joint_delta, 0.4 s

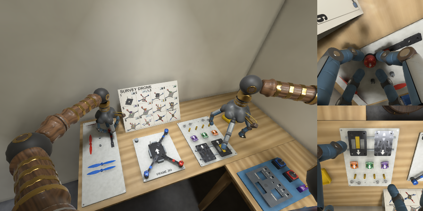R joints 82 89 -95 134 86 -87 7, 475 -381 230, 0 0 -100, 71 71 0, 131, tips 0 -75 179, 146 0 157, 0 75 179, -146 0 157. L joints 32 74 -96 67 77 -78 55, 813 224 39, 0 0 -100, -95 -31 0, 42, tips 0 31 179, 31 0 179, 0 -31 179, -31 0 179. Torso joints 430. Base. Camera 116 170 852, 68 -28 -68, -33 -94 6

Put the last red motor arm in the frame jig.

R500500500500500500500501t500499499i500500500m500500500r500500500 L497488498489490510496501t500500500i501500500m500500500r500500500 B500500500
